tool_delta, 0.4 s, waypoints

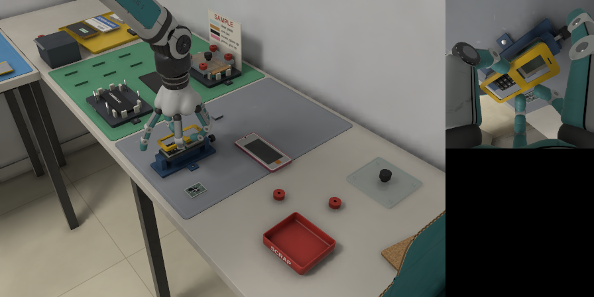R -120 634 844, 0 100 0, 60 0 -80, 46, tips 0 -34 135, 91 -29 144, 16 25 133, -17 25 133, -90 -29 145. Camera 706, -2 62 78, 100 3 0

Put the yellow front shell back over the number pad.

R501500502500500500485t500509495i498500501m501492498r500492497l500500500
